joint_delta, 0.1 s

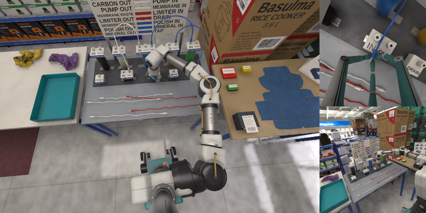R joints 104 20 -103 59 -87 75 -46, 751 -66 818, 19 -1 -98, -8 -100 0, 7, tips 0 -11 198, 8 5 198, -8 4 199. Torso joints 239. Base. Camera 161 -14 1736, 35 -6 -93, -16 -99 0

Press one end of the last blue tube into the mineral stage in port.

R486462513396547558427522t500490501i510505501m490506501 B500500500
